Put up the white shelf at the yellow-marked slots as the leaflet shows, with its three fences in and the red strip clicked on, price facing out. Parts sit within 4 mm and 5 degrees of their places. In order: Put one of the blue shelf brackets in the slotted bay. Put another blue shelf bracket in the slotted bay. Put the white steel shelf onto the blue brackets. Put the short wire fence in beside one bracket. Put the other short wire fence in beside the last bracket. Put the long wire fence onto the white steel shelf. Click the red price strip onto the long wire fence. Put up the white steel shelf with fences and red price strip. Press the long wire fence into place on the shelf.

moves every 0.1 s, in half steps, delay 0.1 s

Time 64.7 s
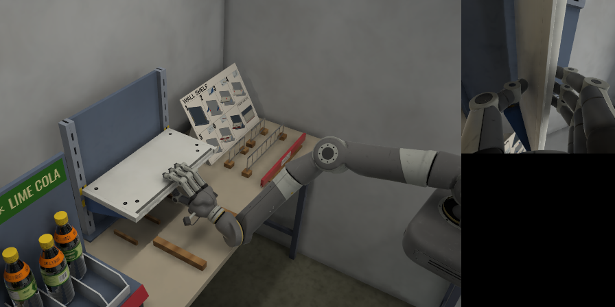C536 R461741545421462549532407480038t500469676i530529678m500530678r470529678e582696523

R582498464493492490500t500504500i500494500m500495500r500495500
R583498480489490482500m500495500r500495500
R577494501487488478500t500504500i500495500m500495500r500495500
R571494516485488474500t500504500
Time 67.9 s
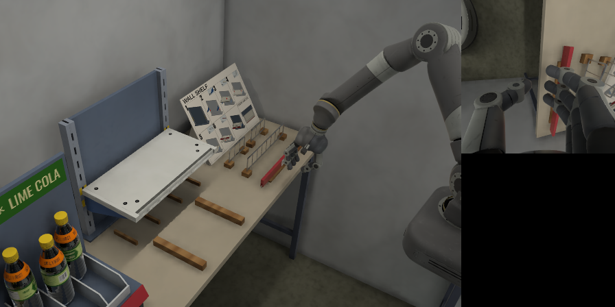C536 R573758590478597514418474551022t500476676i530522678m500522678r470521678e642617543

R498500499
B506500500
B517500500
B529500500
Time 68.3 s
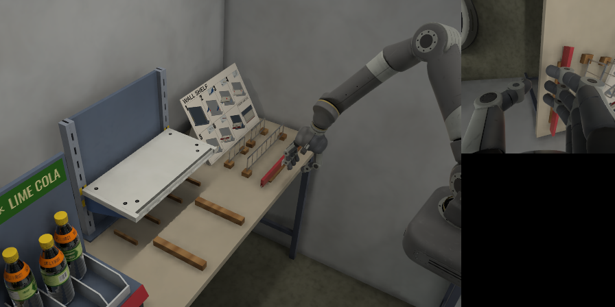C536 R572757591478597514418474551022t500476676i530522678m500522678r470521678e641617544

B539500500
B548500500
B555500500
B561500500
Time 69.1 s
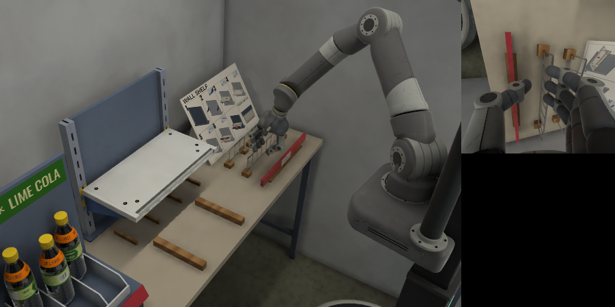C536 R539758620478597514418474551022t500476676i530522678m500522678r470521678e608617572

B553500500
B545500500
B536500500
B526500500
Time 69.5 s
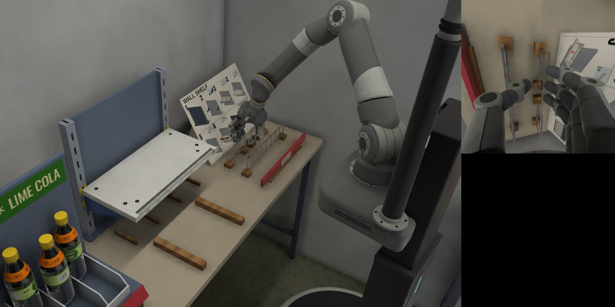C536 R521758635478597514418474551022t500476676i530522678m500522678r470521678e590617588

B514500500
hold
hold
hold
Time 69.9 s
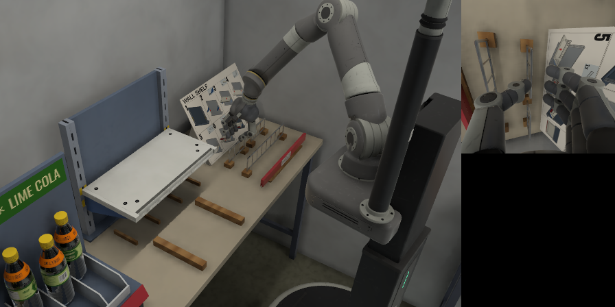C536 R515758640478597514418474551022t500476676i530522678m500522678r470521678e585617593

hold
R500514500t500504500i500496500m500496500r500496500
R503526500t500504499i500498500m500498500r500498500
R503530500t500503500i500497500m500497500r500497500
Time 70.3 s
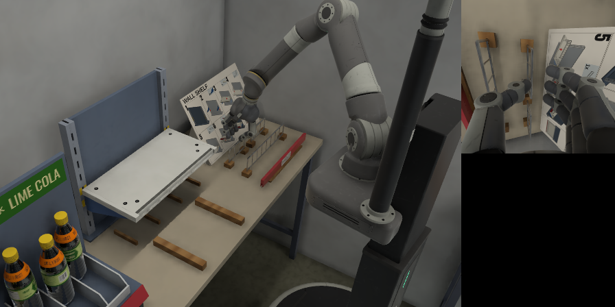C536 R516759640478597514418474551022t500476676i530521678m500521678r470521678e585618593

R502528501t500504498i500498499m500498499r500498499
R500524500t500509496i500495498m500495498r500495498
R501522498t500502500i500498500m500499500r500498500
Rt500506498i500497499m500497499r500497499
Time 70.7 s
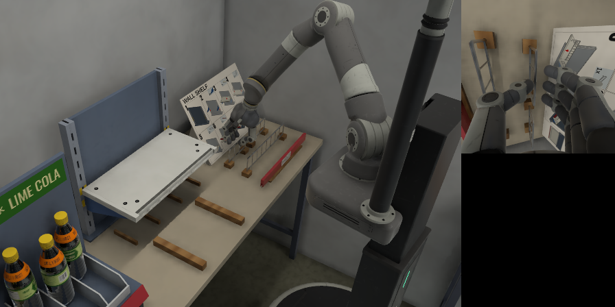C536 R516765640478597514418474551013t500482674i530518677m500518677r470518677e582621595

R500504500t500508498i500495499m500495499r500495499
Rt500496502i500501501m500501501r500502501
Rt500498502i500499501m500499501r500499501
Rt500494503i500498502m500498502r500498502
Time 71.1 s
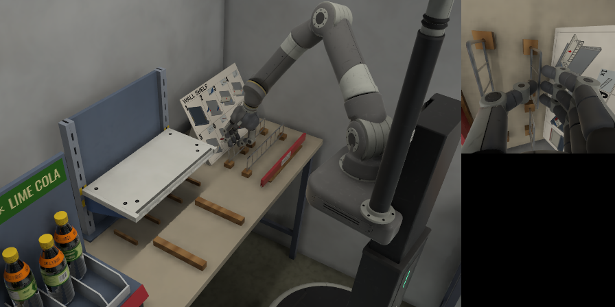C536 R516767640478597514418474551003t500487673i530514677m500514677r470514677e582622596

hold
Ri500495500m500495500r500495500
Ri500494499m500494499r500494499
Ri500494499m500494499r500494499
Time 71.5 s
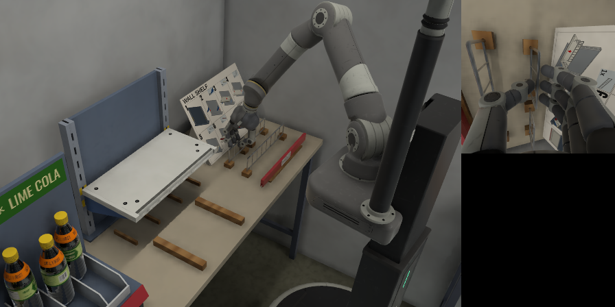C536 R516767640478597514418474551007t500482676i530512679m500513678r470512679e581622596

Rt500506498i500497499m500498499r500497499
Rt500512496i500496498m500496498r500496498
Rt500516493i500494497m500495497r500495497
Rt500514494m500494497r500494497
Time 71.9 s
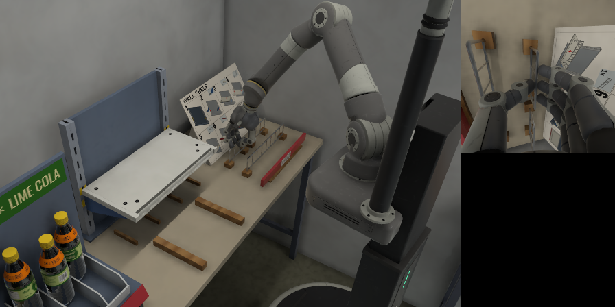C536 R516767640478597514418474551002t500483675i530508678m500508677r470508678e581622596

Ri500493497m500493497r500493497
hold
hold
R500476500
R500452500
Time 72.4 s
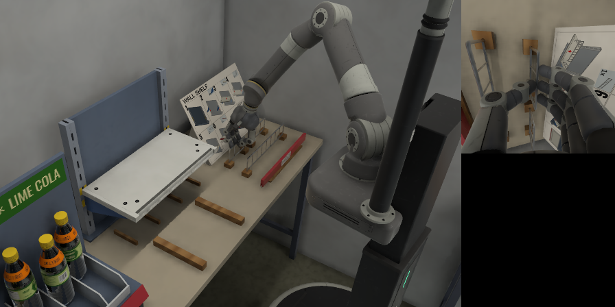C536 R516766640478597514418474551000t500485675i530508677m500508677r470508677e581622596

R498432496500498500500
R493422490500496500500
R483416480498490499500
R474414468498486499500
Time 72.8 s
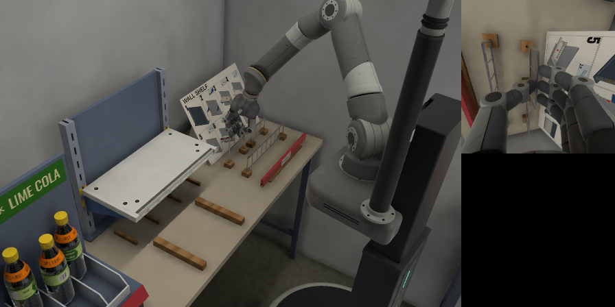C536 R515751638478596514417474549000t500485675i530508677m500508677r470508677e586614591

R466414459500482500500
R461414453500478500500
R460416450497478500500
R459418449497476500500e518476473
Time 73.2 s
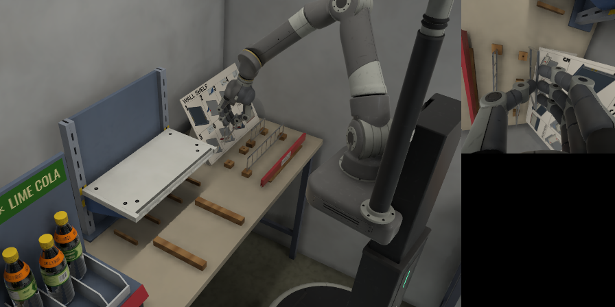C536 R507732629476596511411474537000t500485675i530508677m500508677r470508677e590605582

R455422446500476500500e512478474
R451428443500476500500e504482475
R447438437499474502500e494488481
R441450433497470500500
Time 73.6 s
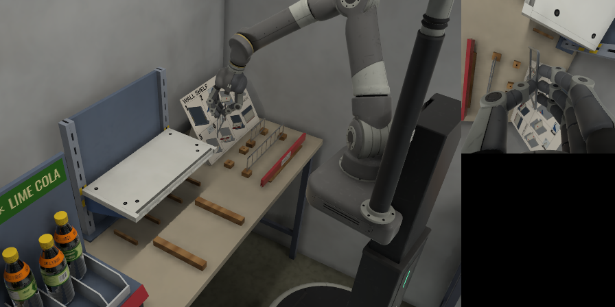C536 R497715616474596506406473520000t500485675i530508677m500508677r470508677e593600575

R437464427500470500500
R432480424500470500500
R432492421499468502500
R431500423499468502500
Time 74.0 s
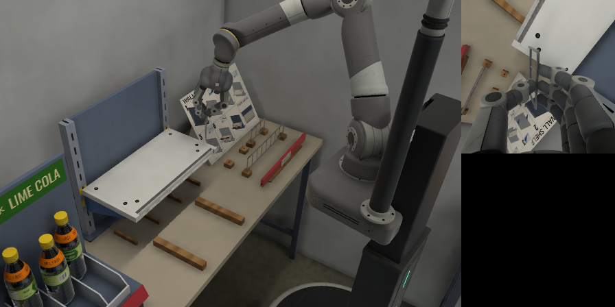C536 R483708600474596500404474498000t500485675i530508677m500508677r470508677e588599573

R431502423500468500500
R430502420500470500500
R430502420499470502500e452526511
R432502421500468503500e449530511
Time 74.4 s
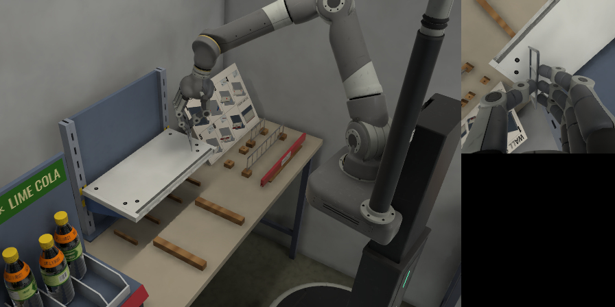C536 R468709582474596493407474475000t500485675i530508677m500508677r470508677e578603574

R432502424500468503500
R432502421499470502500
R430504420499470502500
R429504421500470503500
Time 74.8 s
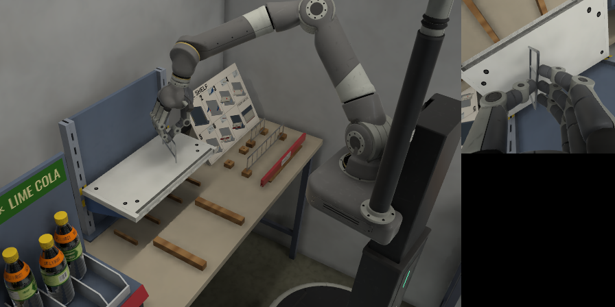C536 R453709564476596487416473453000t500485675i530508677m500508677r470508677e565610576

R431502423502470501500
R432502421502468501500
R430502420500468503500
R430502420499470502500
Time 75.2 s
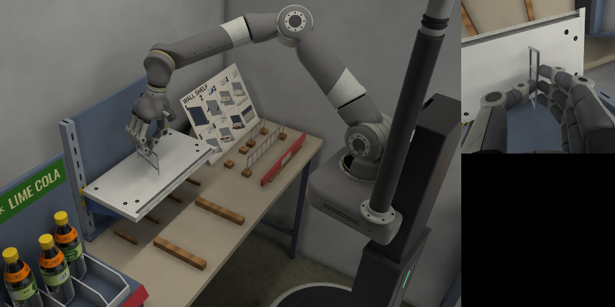C536 R438710547480596482430473434000t500485675i530508677m500508677r470508677e549619571

R432504421499474502500e428554463
R433508422500476503500e431554455
R438510426500482503500e437548447
R445512431500486503500e444546445
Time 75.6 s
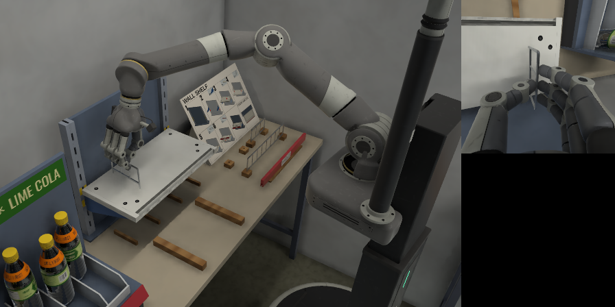C536 R423712529483596478444472422000t500485675i530508677m500508677r470508677e533630562

R458510446500492503500e458536456
R474508465502496501500
R489502484t500512495i500492496
hold
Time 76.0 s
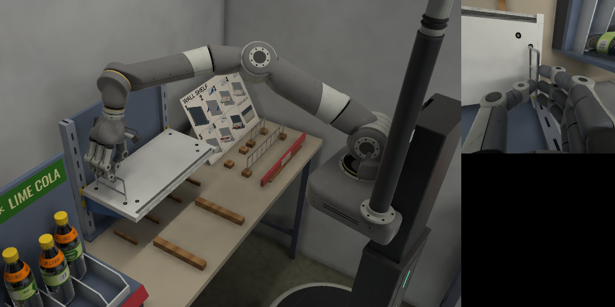C536 R415714518485596478449473418000t500485675i530508677m500508677r470508677e523639552

R500498500499500502500
hold
R500500500
R498502499
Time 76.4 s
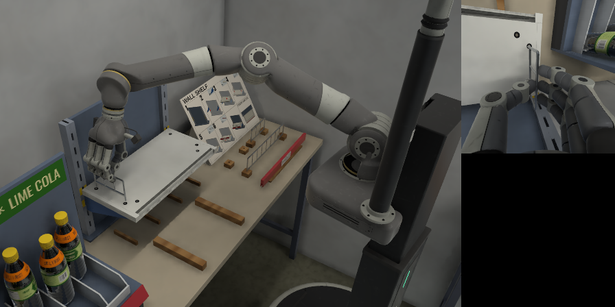C536 R415714518484596477449472419000t500485675i530507677m500508677r470508677e523639551

R497502498500502500500
R498504496
R500506497
R500510500
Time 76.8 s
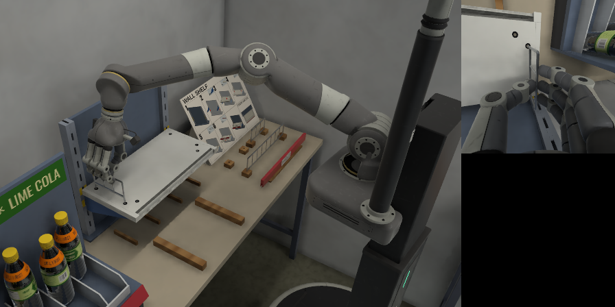C536 R414715518484596477448472419000t500485675i530507677m500508677r470508677e523639551

R502510501
R502510501
R500508500
R500510500
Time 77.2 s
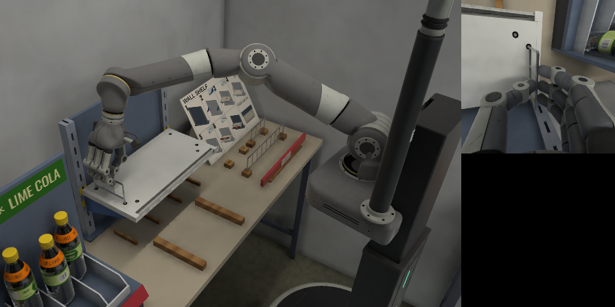C536 R414717518484596477448472419000t500485675i530507677m500508677r470508677e522640551

R500510500
R500510500
R500508500
R500506500
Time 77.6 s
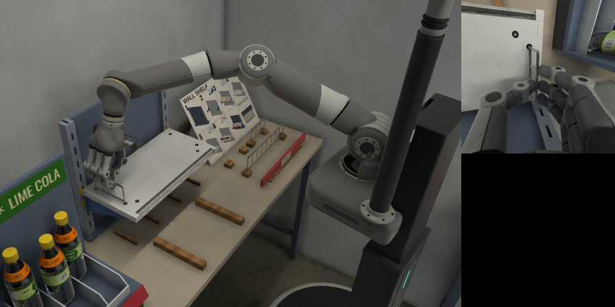C536 R414719518484596477448472419000t500485675i530507677m500508677r470508677e522641552

hold
R502500501
hold
Rt500509496i500495498m500495498r500494497
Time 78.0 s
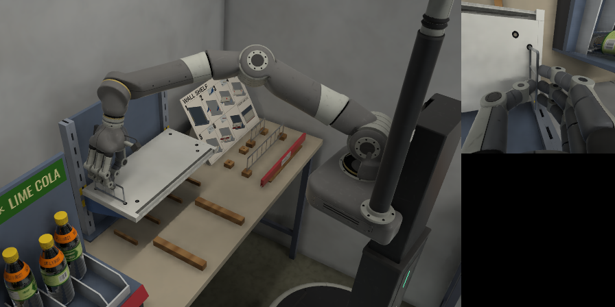C536 R414720518484596477448472419000t500485675i530507677m500508677r470508677e522641552

Rt500503499i500498499m500498499r500498499
Rt500499500i500501500m500501500r500501500
Rt500498500i500502500m500502500r500502500
Rt500497500i500503500m500504500r500503500
Rt500496500i500504500m500504500r500504500
Rt500493500i500509500m500509500r500509500
Rt500496501i500509501m500508501
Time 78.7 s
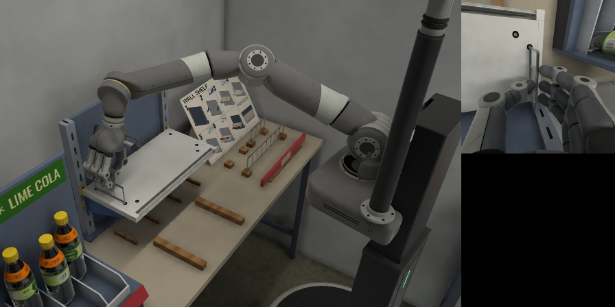C536 R414720518484596477448472419007t500482675i530511677m500512677r470511677e522641552

hold
Rr500503501
hold
Rm500501500
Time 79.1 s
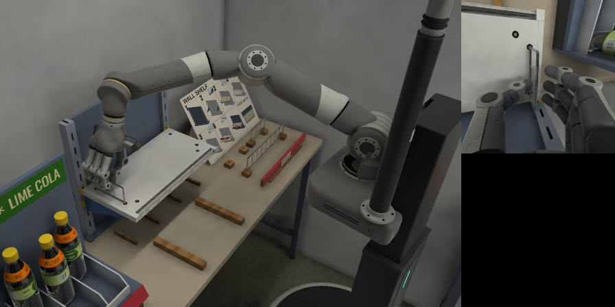C536 R414720518484596477448472419019t500477676i530519678m500520678r470520678e522641552

R500500500i500501500
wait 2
R502478501t500499500i500502500m500502500r500502500
R505458506500502500500
R526462529500508500500
R549482555500516500500
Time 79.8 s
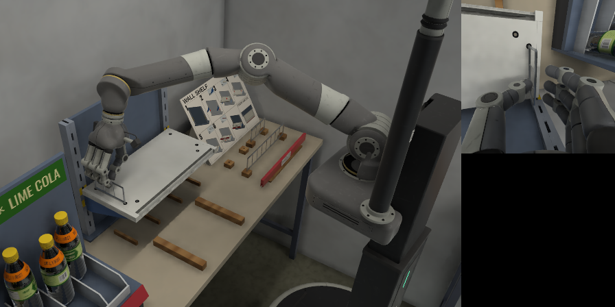C536 R415715518483596478448472419020t500477676i530521678m500521678r470521678e523639552

R565494574498522499500e565446567
R571500579498524499500e571450566
R571504581498524499500e572452557
R571504579500524497500e571456546
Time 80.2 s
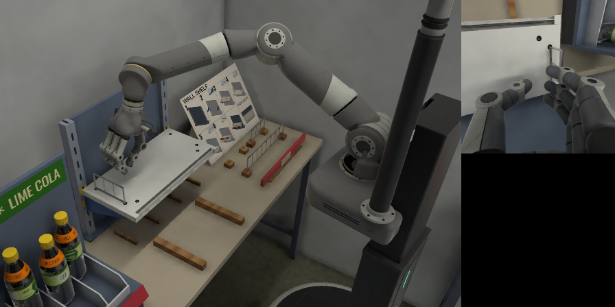C536 R427713533480596480436472428022t500477676i530522678m500522678r470522678e536627564

R571504581500524497500e568460539
R571504581500524497500e569462535
R570504580500524497500
R571504579498524499500
